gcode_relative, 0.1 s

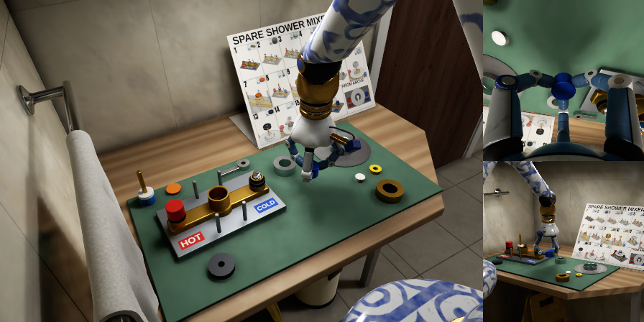R 507 -74 70, 1 -1 -100, 30 95 0, 29, tips 0 -23 132, 20 11 132, -19 11 132. Camera 76 300 566, 69 -34 -64, -48 -87 -6

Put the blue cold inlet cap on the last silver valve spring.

G91 G1 X4.3 Y9.0 Z3.4 A-0.4 B-0.1 C10.5 S13.8
